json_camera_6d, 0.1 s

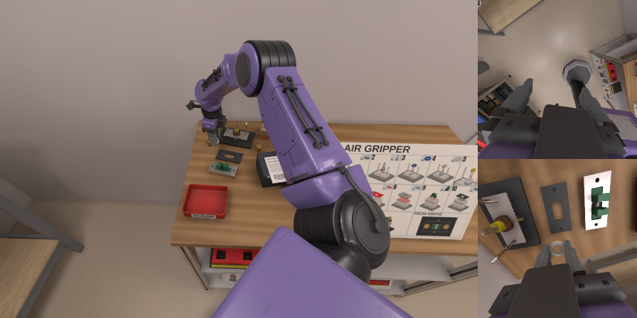R -94 -79 851, 0 65 76, -26 74 -63, 30. L -544 241 5, 0 65 76, 64 -58 50, 94. Base. Head -50 49. Camera 670, 0 -65 -76
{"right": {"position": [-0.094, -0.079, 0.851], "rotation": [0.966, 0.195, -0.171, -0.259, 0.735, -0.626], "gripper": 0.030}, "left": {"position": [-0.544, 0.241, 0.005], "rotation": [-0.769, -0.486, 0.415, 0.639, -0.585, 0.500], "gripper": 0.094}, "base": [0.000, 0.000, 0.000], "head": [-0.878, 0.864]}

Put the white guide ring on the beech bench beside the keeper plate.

{"right": {"position": [-0.119, -0.038, 0.861], "rotation": [0.966, 0.196, -0.168, -0.259, 0.734, -0.628], "gripper": 0.021}, "left": {"position": [-0.544, 0.241, 0.005], "rotation": [-0.769, -0.486, 0.414, 0.639, -0.585, 0.500], "gripper": 0.094}, "base": [0.000, 0.000, 0.000], "head": [-0.875, 0.864]}
